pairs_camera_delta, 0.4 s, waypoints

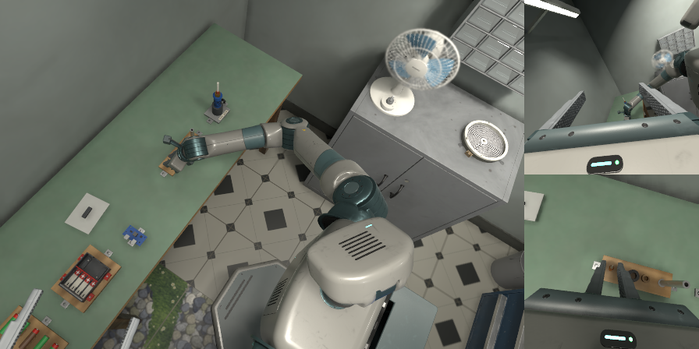R -362 -54 1334, -57 12 81, 42 -81 41, 27. L -256 200 496, 24 -84 48, 86 41 29, 128. Base. Camera 2094, 13 -40 -91

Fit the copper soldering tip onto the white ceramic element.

R: position x=-15 y=+4 z=+23 rotation rx=+0.1 ry=-0.1 rz=+0.1 | L: position x=+0 y=+0 z=+0 rotation rx=+0.0 ry=-0.1 rz=+0.0 | base forward=+0 left=+0 turn_left=+0.0
